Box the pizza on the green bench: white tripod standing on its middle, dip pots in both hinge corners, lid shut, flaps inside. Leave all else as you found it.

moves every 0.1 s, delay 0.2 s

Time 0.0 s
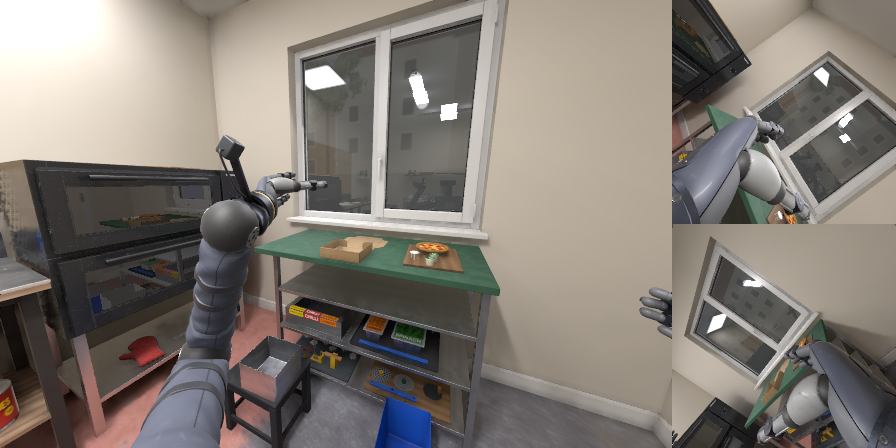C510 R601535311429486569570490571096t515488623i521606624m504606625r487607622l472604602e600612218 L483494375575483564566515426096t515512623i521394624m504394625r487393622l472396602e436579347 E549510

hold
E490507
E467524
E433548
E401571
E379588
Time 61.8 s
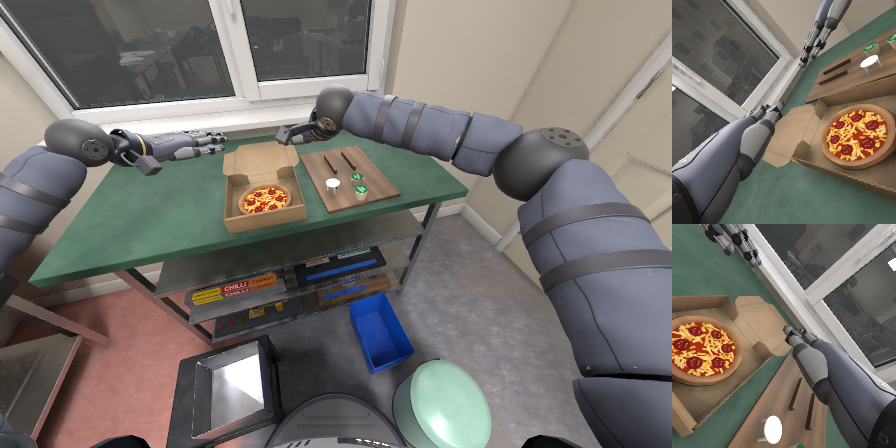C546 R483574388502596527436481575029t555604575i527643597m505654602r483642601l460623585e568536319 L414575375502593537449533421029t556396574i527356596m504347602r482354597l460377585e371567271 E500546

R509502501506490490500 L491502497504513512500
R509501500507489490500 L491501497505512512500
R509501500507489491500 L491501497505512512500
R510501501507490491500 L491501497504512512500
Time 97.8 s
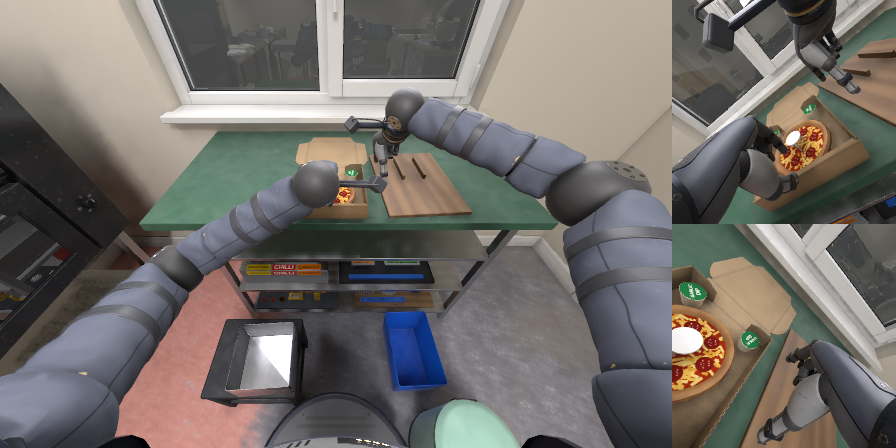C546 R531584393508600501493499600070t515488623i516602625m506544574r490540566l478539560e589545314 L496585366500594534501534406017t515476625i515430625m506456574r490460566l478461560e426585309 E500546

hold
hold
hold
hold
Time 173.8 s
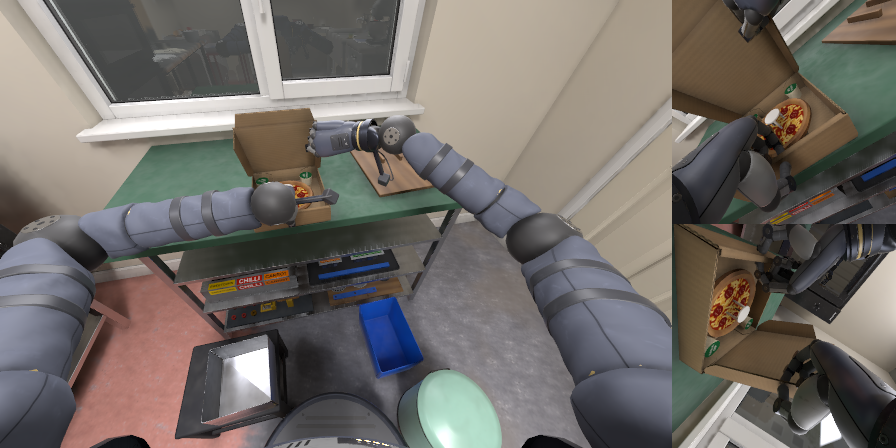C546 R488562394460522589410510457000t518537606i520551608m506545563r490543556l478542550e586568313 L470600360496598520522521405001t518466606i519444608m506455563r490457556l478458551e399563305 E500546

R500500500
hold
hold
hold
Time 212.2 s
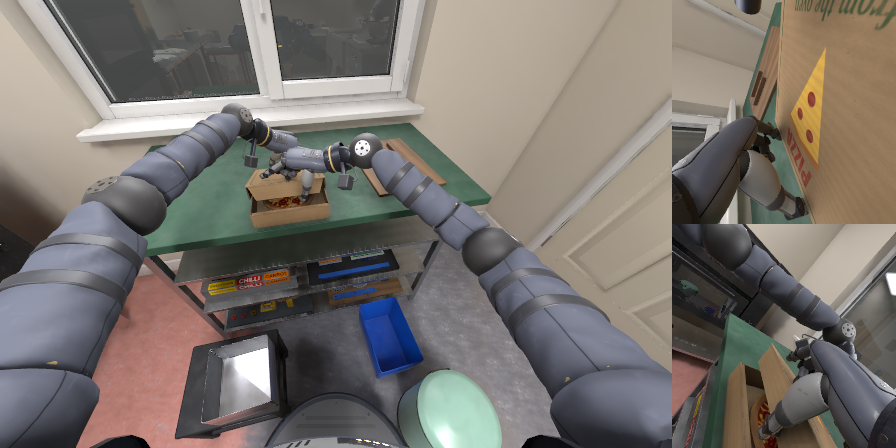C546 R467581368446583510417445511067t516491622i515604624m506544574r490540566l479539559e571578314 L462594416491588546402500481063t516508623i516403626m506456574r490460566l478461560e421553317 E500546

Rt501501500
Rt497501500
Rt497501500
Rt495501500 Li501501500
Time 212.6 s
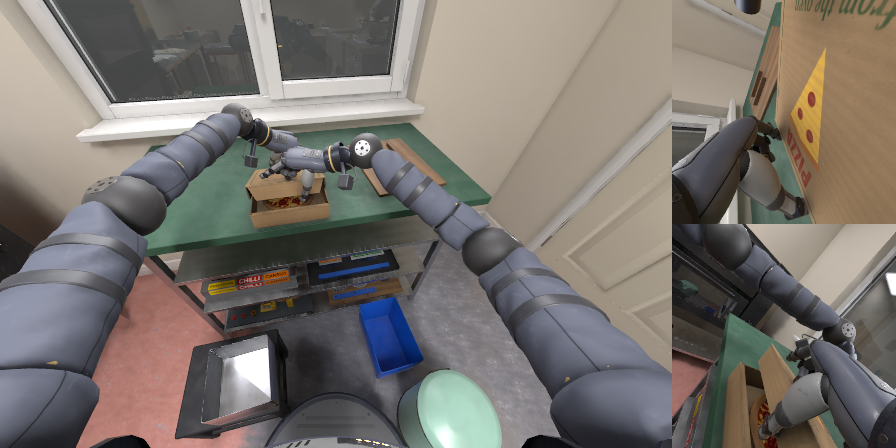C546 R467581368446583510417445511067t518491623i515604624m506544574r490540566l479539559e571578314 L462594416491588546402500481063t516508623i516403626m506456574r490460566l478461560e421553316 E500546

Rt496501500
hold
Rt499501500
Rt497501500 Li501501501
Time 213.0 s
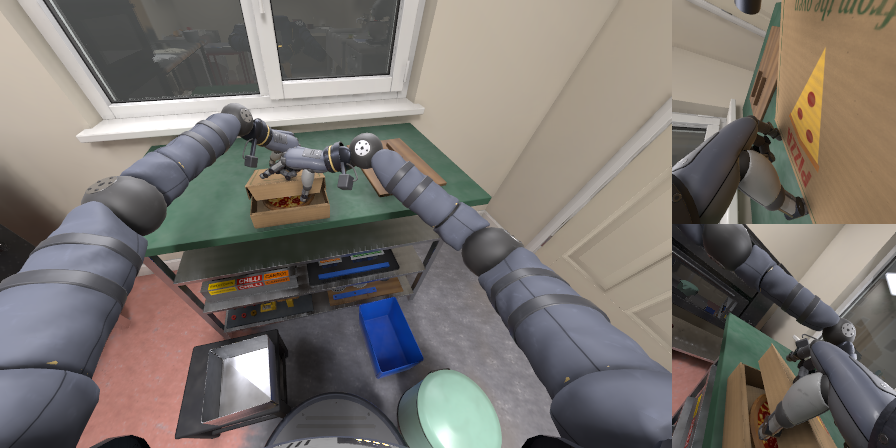C546 R467581368446583510417445511067t516491623i515604624m506544574r490540566l479539559e571578314 L462594416491588546402500481063t516508623i515403626m506456574r490460566l478461560e421553317 E500546

Rt498501500 Li501502501
Rt496501500
Rt497501500
Rt499500500
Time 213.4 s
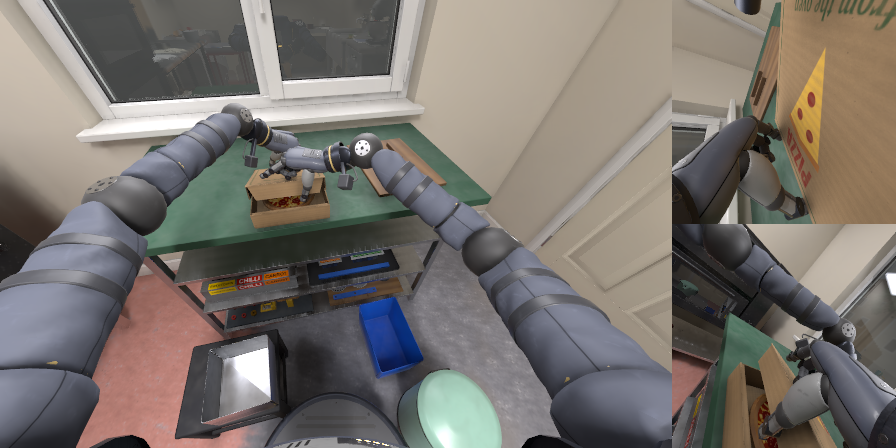C546 R467581368446583510417445511067t516492623i515604624m506544574r490540566l479539559e571578314 L462594416491588546402500481063t516508623i515404626m506456574r490460566l478461560e421553317 E500546

Rt497501500 Li502501500
Rt497501500
Rt496501500
Rt501500500
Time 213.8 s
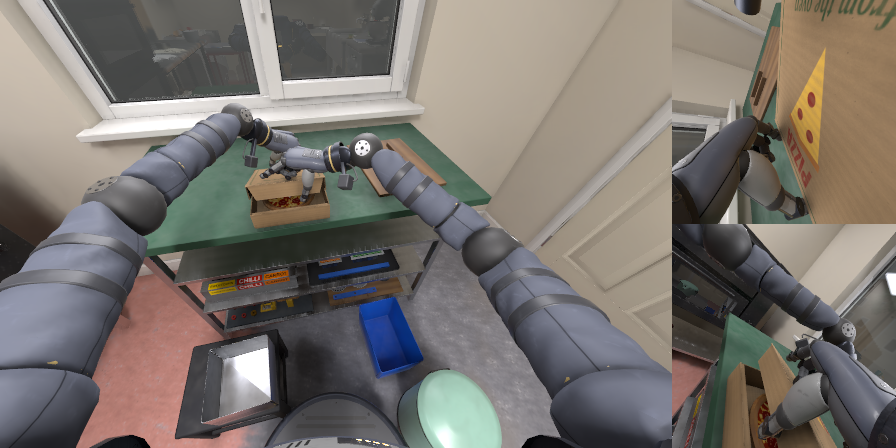C546 R467581368446583510417445511067t516492623i515604624m506544574r490540566l479539559e571578314 L462594416491588546402500481063t516508623i515404626m506456574r490460566l478461560e421553317 E500546

Rt497501499
hold
Rt495501500
Rt501500500
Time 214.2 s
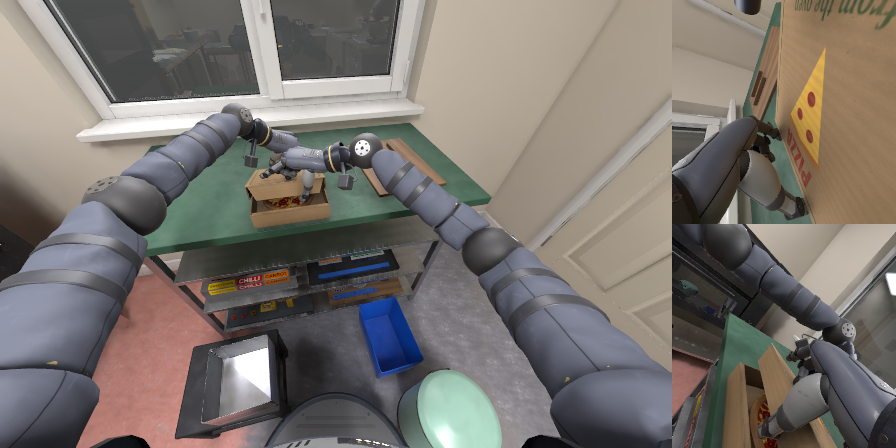C546 R467581368446583510417445511066t516493622i515604624m506544574r490540566l479539559e571578314 L462594416491588546402500481063t516508623i516404626m506456574r490460566l478461560e421553317 E500546

Rt497500500 Li502502501
Rt498500500
Rt495500500
Li501502501
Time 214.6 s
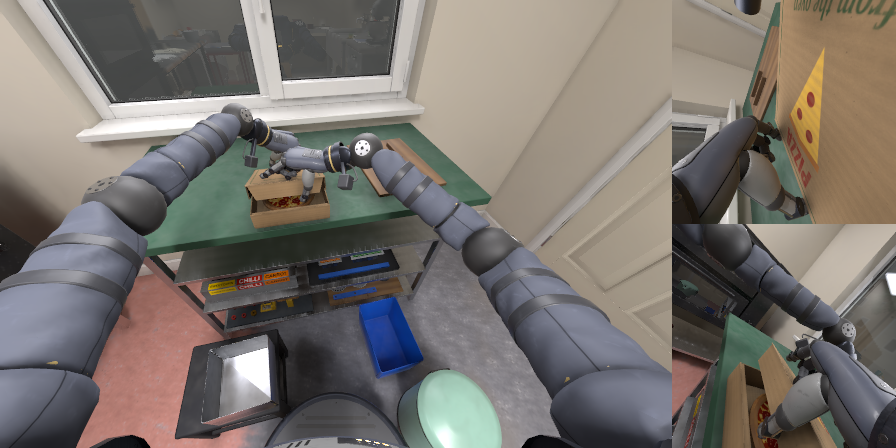C546 R467581368446583510417445511067t517492623i515604624m506544574r490540566l479539559e571578314 L463594416491588546402500481063t516508623i516404626m506456574r490460566l478461560e421553317 E500546

R499501500501500498500t496501500
R498502500503500495500t497501500
R497504499505500491500t500501500 Li501501500
R495507498507500487500t497501500m500499501
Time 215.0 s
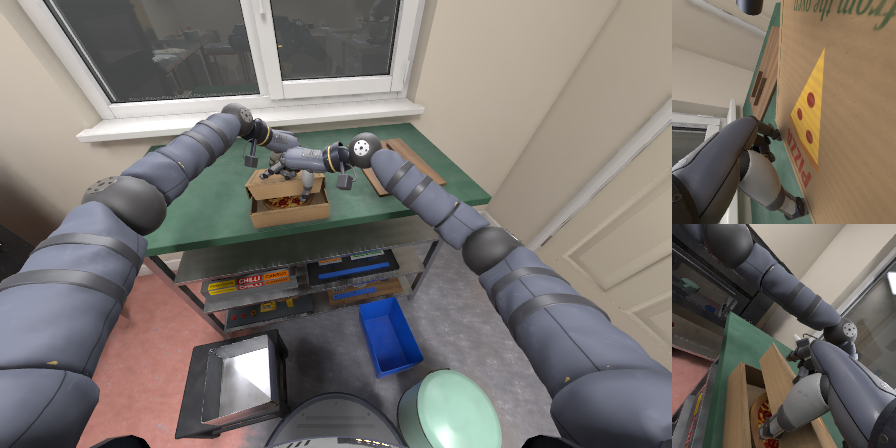C546 R467582368449585512415448511067t516492623i515604624m506544574r490540566l479539559e570577315 L463594416491588546402501481063t516508623i515404626m506456574r490460566l478461560e421553317 E500546

R494509498507500485500 Li501499500
R494509498507500483500
R494509497507500482500i501501500
R495508496506501482500 Li501499499
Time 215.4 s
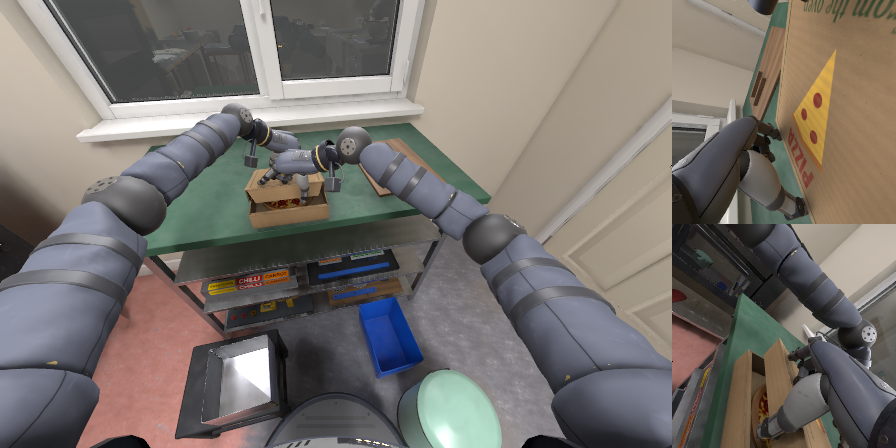C546 R466585368467592521407465507068t519491623i514605624m506543575r490540566l479539559e568570317 L462594416491588546402500481064t516508623i516402626m506456574r490460566l478461560e421553317 E500546

R496508493505500482500 Li501498499
R497507489504499481500t496501500 Li501497499
R498506489503499483500t494501500e487478504
R498506492503500485500i503499501
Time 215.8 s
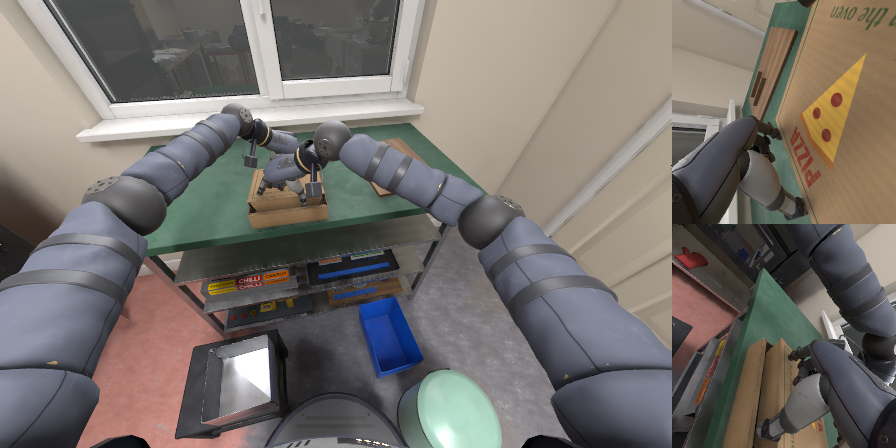C546 R465588365492595529401490506068t519491623i513607623m506543575r490540566l479539559e563561319 L462594416491588546402500481064t516508623i516401625m506456574r490460566l478461560e421553317 E500546

R499505495502500488500 Li501500500
R499504497501499492500t500497500i503498501 Li500501500
R500502498501499495500t501496500
R500501499t502497500 Li500501500
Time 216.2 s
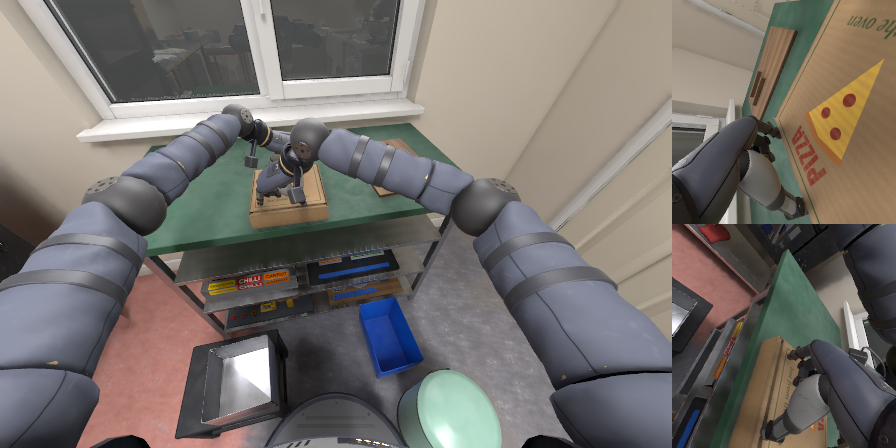C546 R465591362509594532400507506069t514491623i516606624m506543575r490540566l479539559e558556320 L463594416491588546402500481064t516508623i516401625m506456574r490460566l478461560e421553317 E500546

Rt501498500 Li500502501
hold
Ri500498501 Li500503501
hold
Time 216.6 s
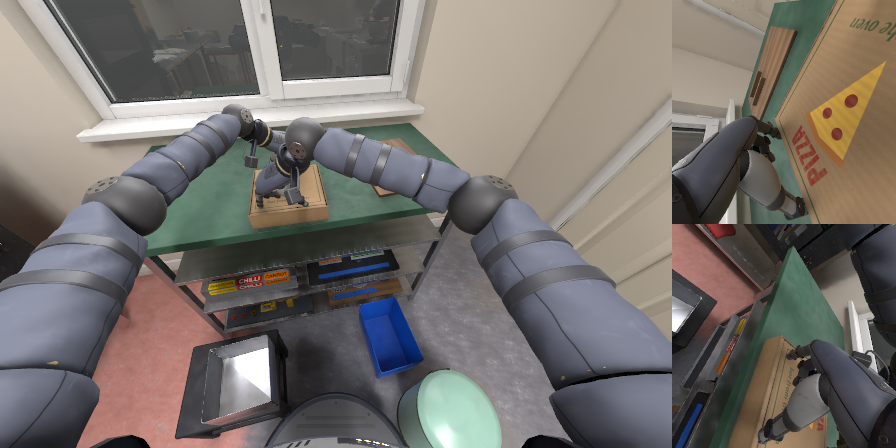C546 R465590362510594533401508506072t515488623i516606624m506543575r490540566l479539559e558555320 L462594416491588546402500481064t516508623i516402626m506456574r490460566l478461560e421553316 E500546

hold
Ri500499500 Li500500499
hold
Ri499499500 Li500499500
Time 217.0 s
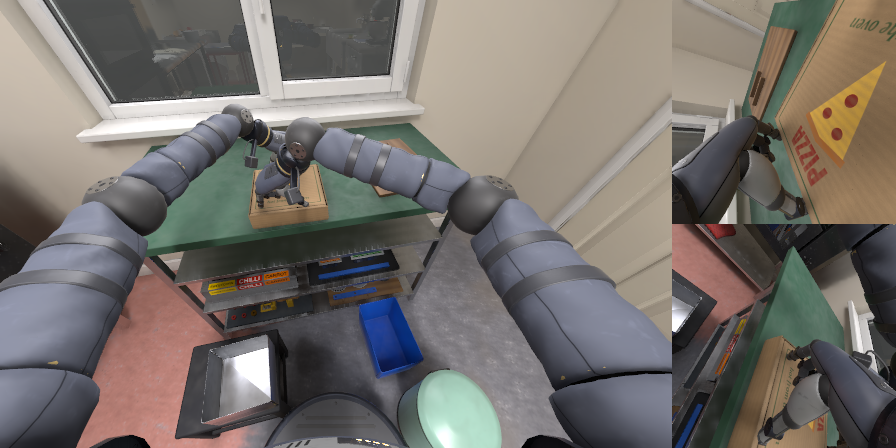C546 R465591362510594533400508505071t515488623i516604624m506543575r490540566l479539559e558555320 L462594416491588546402500481063t516508623i516404626m506456574r490460566l478461560e421553317 E500546

Li500501501
Ri499502499
Ri500503499 Li500501500
Ri500504499
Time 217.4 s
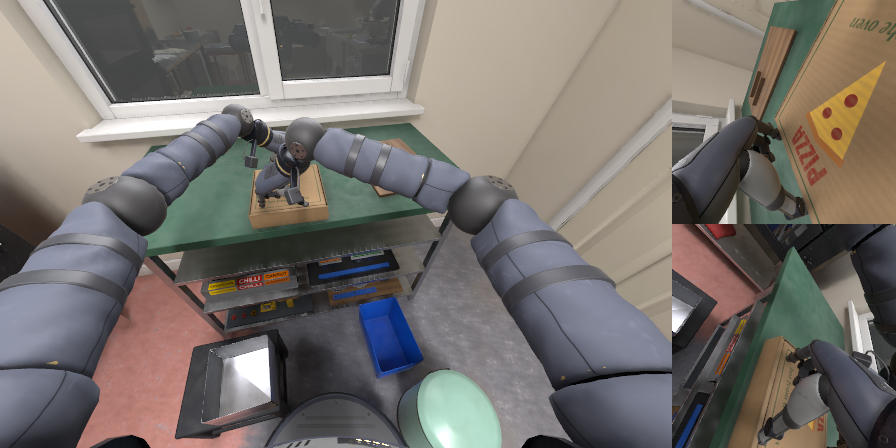C546 R465591362510594533400508505070t515488623i515602625m506543575r490540566l479539559e558555320 L462594416491588546402500481063t516508623i515404626m506456574r490460566l478461560e421553317 E500546

Ri500504498 Li500499500
Ri500504499
hold
hold
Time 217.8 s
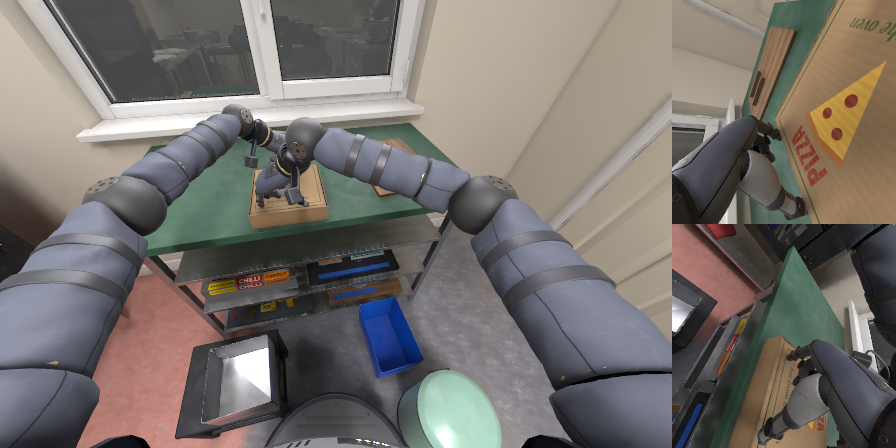C546 R465591362510594533401508505072t515488623i515606623m506543575r490540566l479539559e558555320 L462594416491588546402500481063t516508623i515403626m506456574r490460566l478461560e421553317 E500546

Ri500499501 Li500499499
hold
Ri501498501 Li500498499
Li500493499
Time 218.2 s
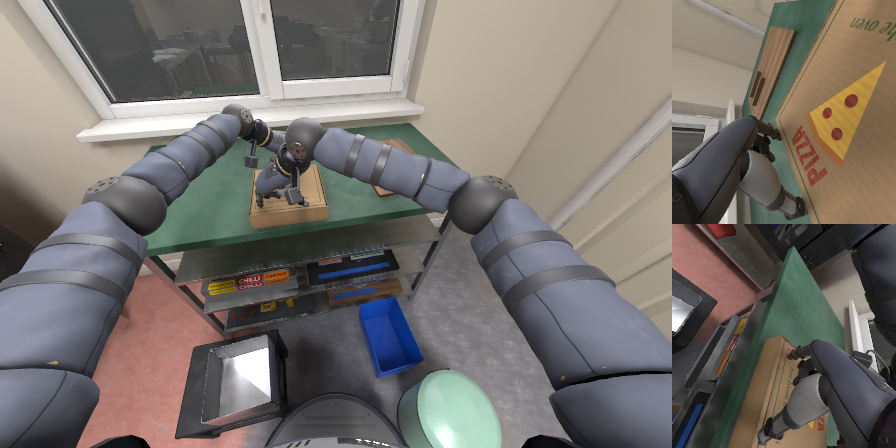C546 R465591362510594533401509505072t515488623i515606624m506543575r490540566l479539559e558555320 L462594416491588546402500481063t517508623i515403626m506456574r490460566l478461560e421553316 E500546

Li500493499
Li500495499
Li500498499
hold
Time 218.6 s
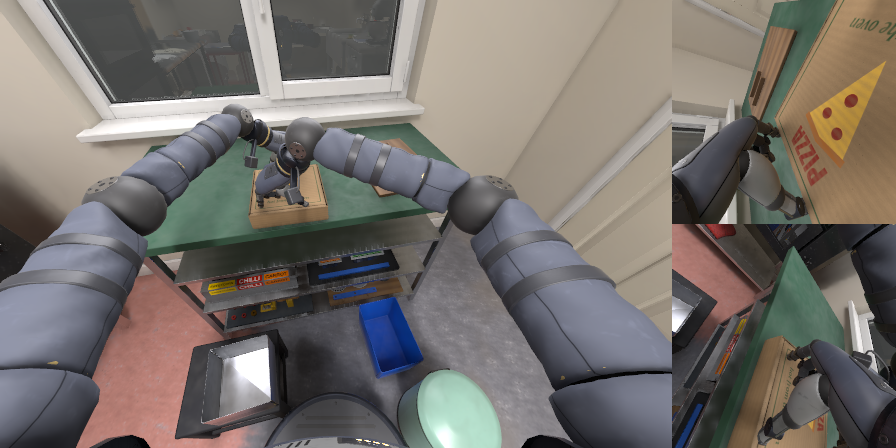C546 R465591362510594533401508505072t515488623i515606624m506543575r490540566l479539559e558555320 L462594416491588546402500481067t516508623i515396624m506456574r490460566l478461560e421553316 E500546

hold
hold
hold
hold
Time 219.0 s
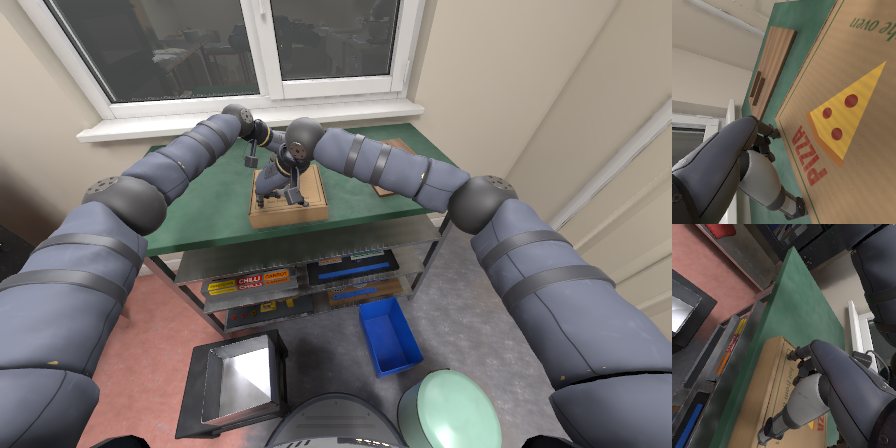C546 R465591362510594533401508505072t515488623i515606624m506543575r490540566l479539559e558555320 L462594416491588546402500481066t516508623i515398625m506456574r490460566l478461560e421553316 E500546

hold
hold
R501491500 L499494502
R505482502 L498487504
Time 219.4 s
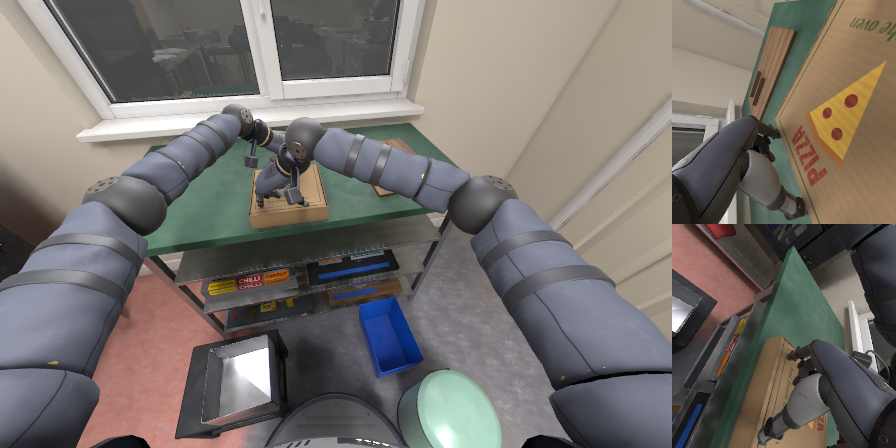C546 R465590362510594533401509505072t515488623i515606624m506543575r490540566l479539559e558555320 L462594416491588546402500481065t517508623i515398625m506456574r490460566l478461560e421553316 E500546

R520479509 L492482502t500501501
R535481515 L484481498t497503501
R543482518 L474479493
R546482520i499500500 L466477489t498503500
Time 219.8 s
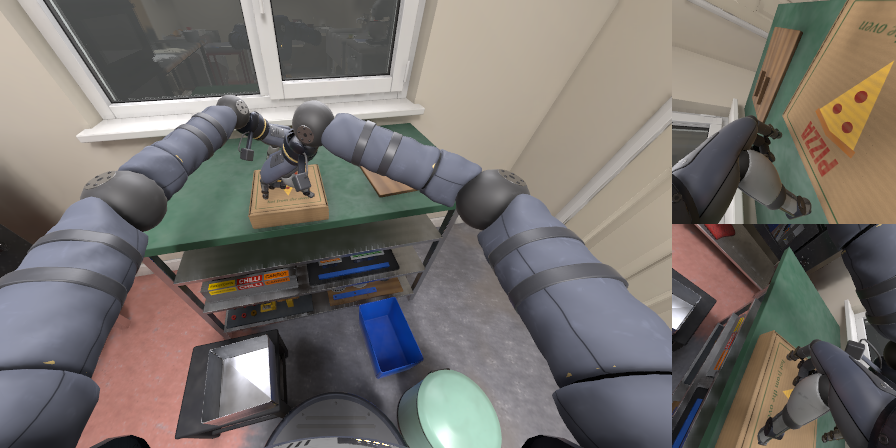C546 R474583366510594533401509506071t515488623i516605624m506543575r490540566l479539559e563552320 L459588416491588546402500481067t517510623i515398625m506456574r490460566l478461560e420550316 E500546

R546482520e529492496 L461476487
R544483519 L462477487
R540485517 L467480488e478489490
R533488514 L474484490
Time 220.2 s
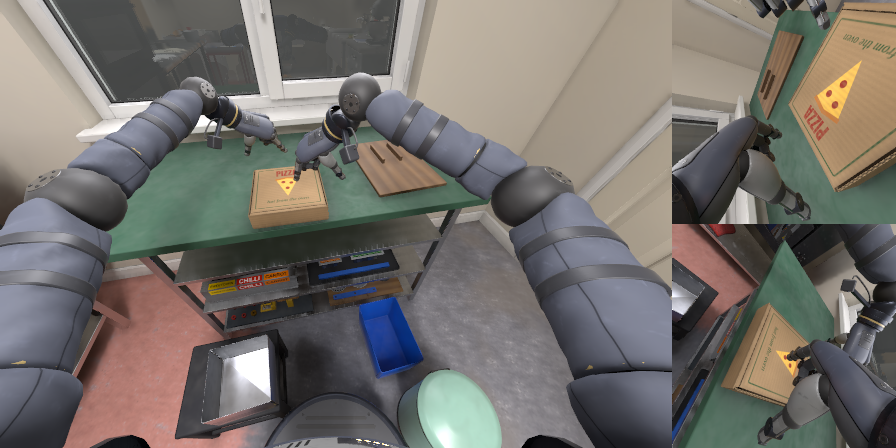C546 R496574376510594533400508505071t515488623i515605624m506543575r490540566l479539559e576549318 L441577410491588546402500481070t515512623i515398625m506456574r490460566l478461560e408547311 E500546

R524491511 L481488493
R516494507 L488492496
R507497503 L494496498
R502499501 L498499499
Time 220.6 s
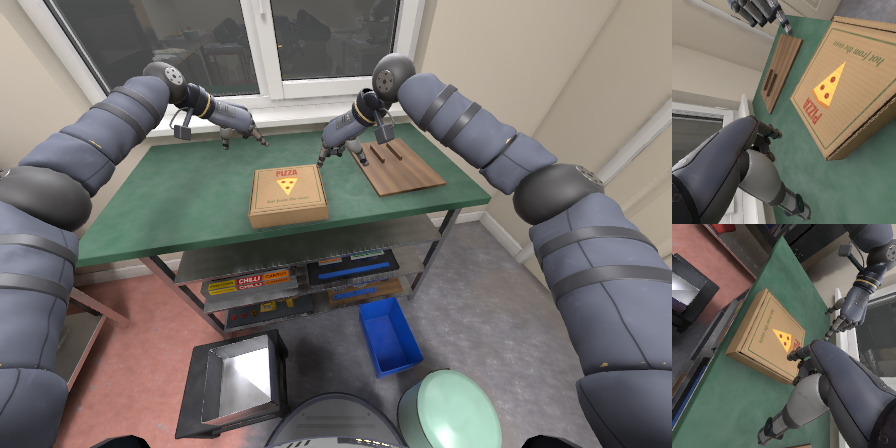C546 R505571380510594533400508505071t515488623i515605624m506543575r490540566l479539559e581548317 L434572408491588546402500481070t515512623i515398625m506456574r490460566l478461560e402544308 E500546

hold
hold
hold
hold
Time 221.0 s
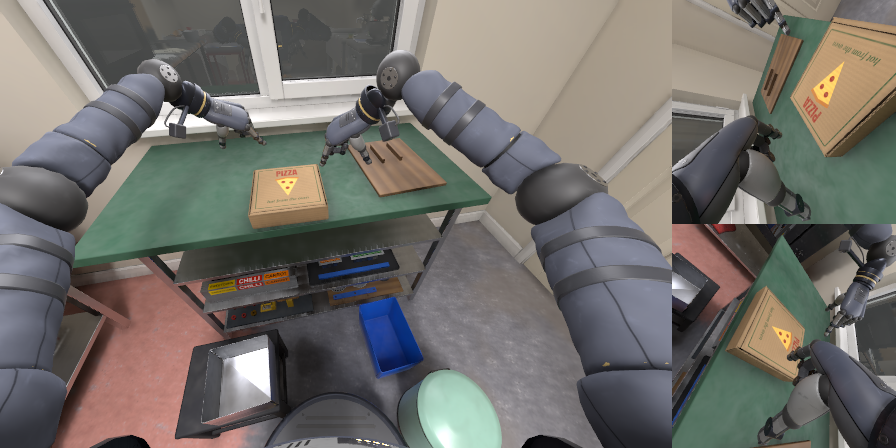C546 R505570380510594533401509505071t515488623i515605624m506543575r490540566l479539559e581548317 L433572407491588546402500481070t515512623i515398625m506456574r490460566l478461560e402544308 E500546

hold
L501501500
hold
L500500500
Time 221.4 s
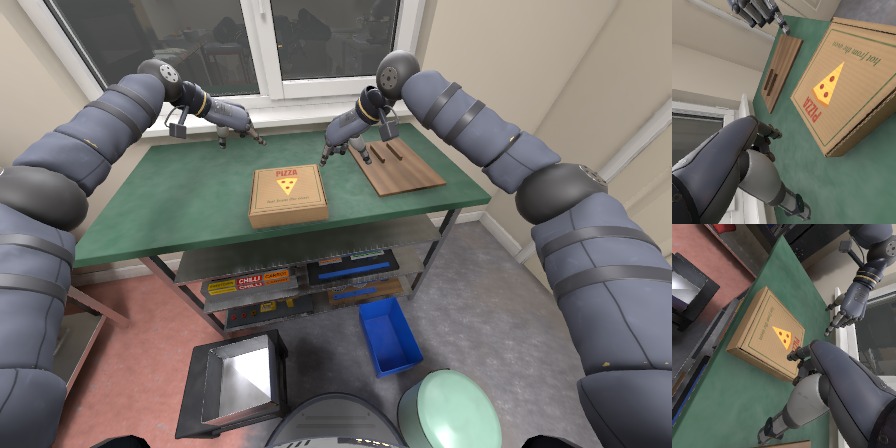C546 R505570380510594533401509505071t515488623i515605624m506543575r490540566l479539559e581548317 L434572408491588546402500481070t515512623i515398625m506456574r490460566l478461560e402544308 E500546

hold
hold
hold
hold
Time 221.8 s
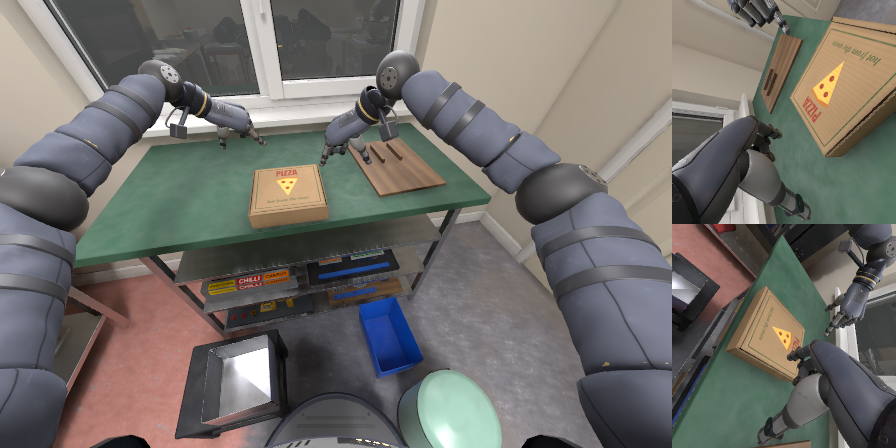C546 R505570380510594533401509505071t515488623i515605624m506543575r490540566l479539559e581548317 L434572408491588546402500481070t515512623i515398625m506456574r490460566l478461560e402544308 E500546

hold
hold
hold
hold
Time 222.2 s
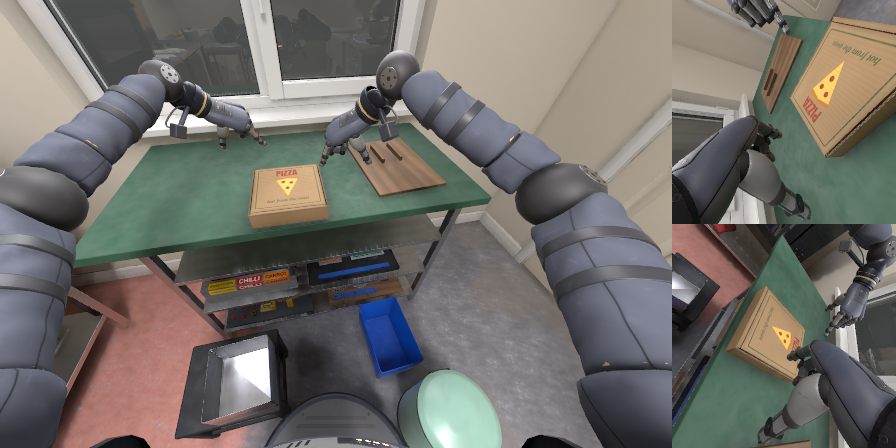C546 R505570380510594533401509505071t515488623i515605624m506543575r490540566l479539559e581548317 L434572408491588546402500481070t515512623i515398625m506456574r490460566l478461560e402544308 E500546

hold
hold
hold
hold
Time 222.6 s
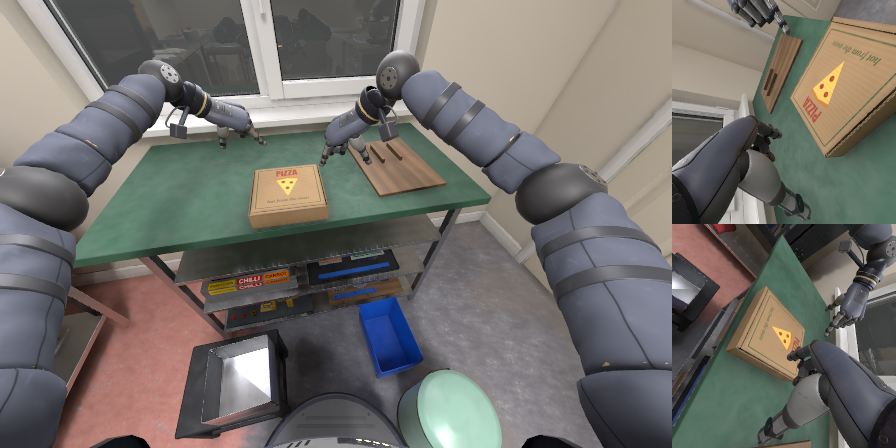C546 R505570380510594533401509505071t515488623i515605624m506543575r490540566l479539559e581548317 L434572408491588546402500481070t515512623i515398625m506456574r490460566l478461560e402544308 E500546

hold
hold
hold
hold
